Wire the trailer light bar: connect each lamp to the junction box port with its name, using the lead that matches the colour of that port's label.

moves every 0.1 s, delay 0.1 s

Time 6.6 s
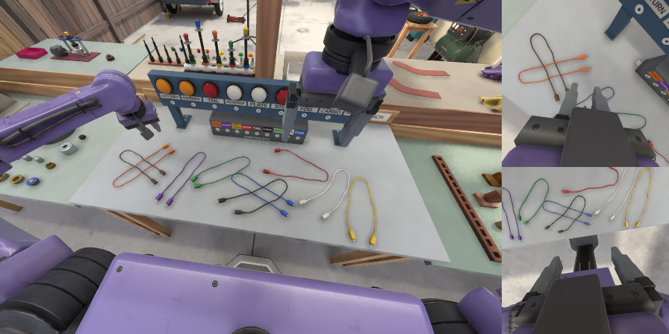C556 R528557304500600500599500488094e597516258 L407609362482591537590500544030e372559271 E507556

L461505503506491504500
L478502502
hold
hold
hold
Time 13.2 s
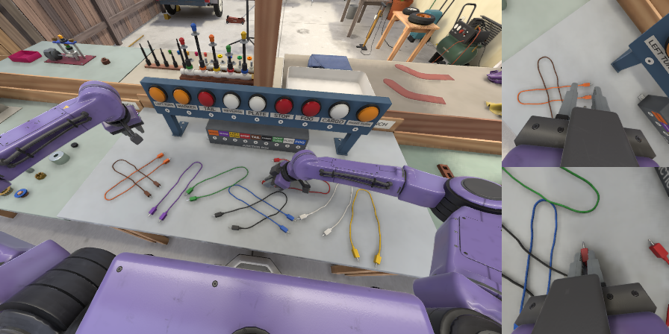C556 R515654333452586518535500594012e610582283 L392611363473587542584500554030e369566265 E507556

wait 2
R500492500500504500500
R499483501500508500500
R496473503500515500500
R493467505500520500500
R489467508500523500500e493483508
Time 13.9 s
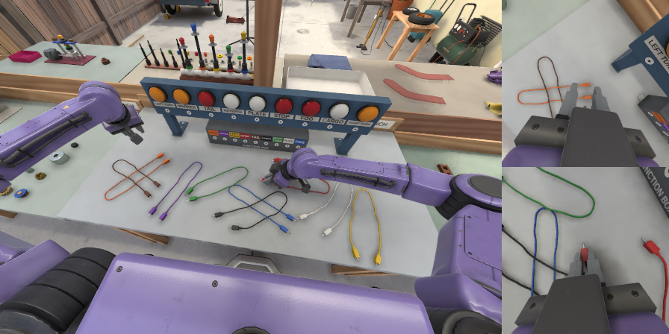C556 R514648334454586522544500590012e610579283 L392611363473587542584500554030e369566265 E507556

R486468510500524500500
R483473514500525500500
R481477517500525500500
R479482520500526500500
R477485523500525500500
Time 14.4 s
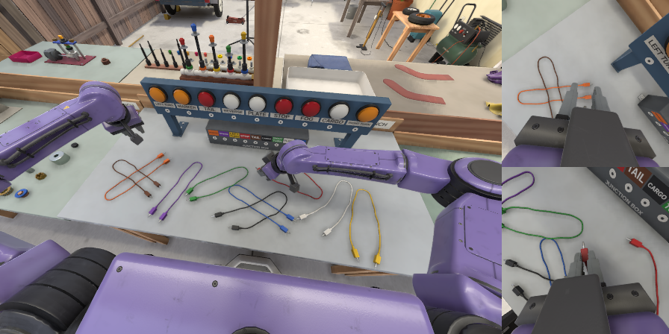C556 R508637339464586536570500571012e605572288 L392611363473587542584500554030e369566265 E507556

R477490525500525500500e461493523
R476494528500525500500
R477498530500525500500
R478502532500526500500
R479505533500525500500
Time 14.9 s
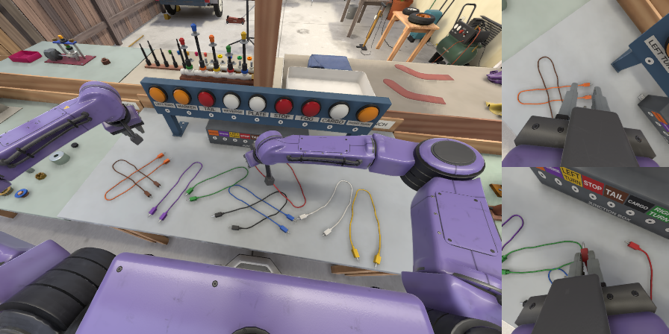C556 R499634349479587545590500543012e590569297 L392611363473587542584500554030e369566265 E507556

R481509534501525500500e452505514
R483512536501525500500e452508511
R486515537501525500500e450512509
R490518538500525500500e451514506
R493520537500524500500e451516503
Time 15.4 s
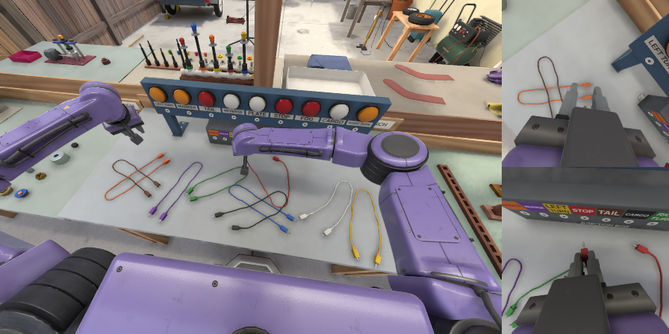C556 R492638363495587550599499510012e571570302 L392611363473587542584500554030e369566265 E507556

R497518532500521501500e459515501
R499514524501516500500e469515499
R501509515e481508499
Re492506499
hold
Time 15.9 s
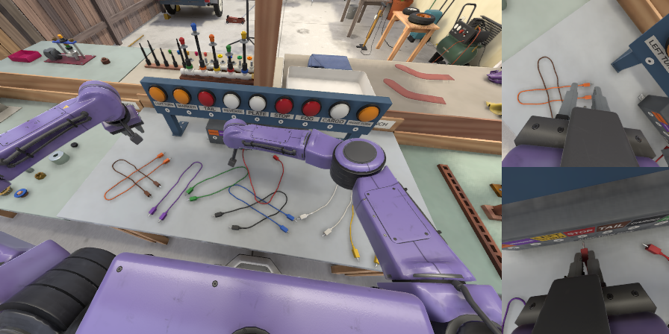C556 R491644374507586550599499486012e556575302 L392611363473587542584500554030e369566265 E507556

hold
hold
hold
R501500503500501500500
R501500506501501500500
R501500508
